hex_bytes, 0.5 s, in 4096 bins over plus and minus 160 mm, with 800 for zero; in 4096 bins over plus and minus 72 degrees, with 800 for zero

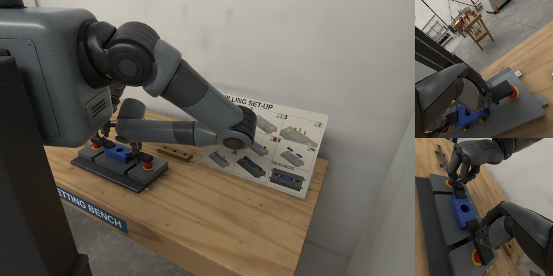R -256 530 860, 0 100 1, -15 -1 99, 14, tips 18 31 124, 25 61 125, 6 63 125, -14 43 56. L -410 529 947, 1 100 0, 43 0 90, 15, tips 17 -29 124, 25 -60 125, 6 -60 125, -13 -42 57. Base. Camera 637, 1 49 87, 100 -2 0

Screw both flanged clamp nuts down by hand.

8008008008008008008BC7EF7478038148DD80380089A8007FE7E886580080080080080080093B80287D8008157358018007488028017FE8668008007FF
